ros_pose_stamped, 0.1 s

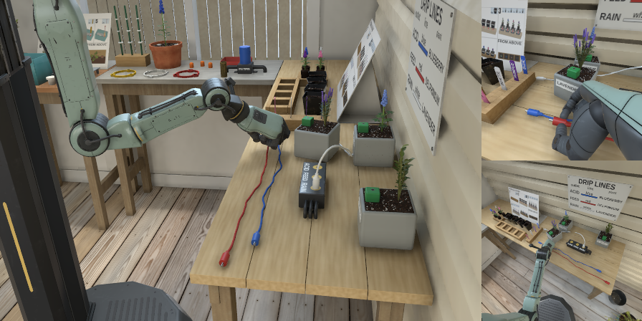R 578 102 836, 16 49 -86, 95 -33 -1, 1, tips 22 41 128, 25 69 130, 8 53 77, -14 51 68. Base. Camera 384 -1158 1385, 7 90 -43, 99 -10 -5
pose: {position: {x: 0.5777, y: 0.1024, z: 0.8357}, orientation: {x: -0.786, y: -0.558, z: -0.213, w: 0.159}}
gripper: {position: 0.0011}
thumb: {thumb_x: 0.0220, thumb_y: 0.0407, thumb_z: 0.1283}
index: {index_x: 0.0247, index_y: 0.0688, index_z: 0.1303}
middle: {middle_x: 0.0084, middle_y: 0.0531, middle_z: 0.0767}
ring: {ring_x: -0.0139, ring_y: 0.0506, ring_z: 0.0680}
base: {forward: 0.0000, left: 0.0000, turn_left: 0.000}

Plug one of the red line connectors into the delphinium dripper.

pose: {position: {x: 0.5761, y: 0.1057, z: 0.8542}, orientation: {x: -0.778, y: -0.579, z: -0.203, w: 0.136}}
gripper: {position: 0.0000}
thumb: {thumb_x: 0.0240, thumb_y: 0.0527, thumb_z: 0.1223}
index: {index_x: 0.0274, index_y: 0.0568, index_z: 0.1243}
middle: {middle_x: 0.0084, middle_y: 0.0540, middle_z: 0.0755}
ring: {ring_x: -0.0139, ring_y: 0.0505, ring_z: 0.0679}
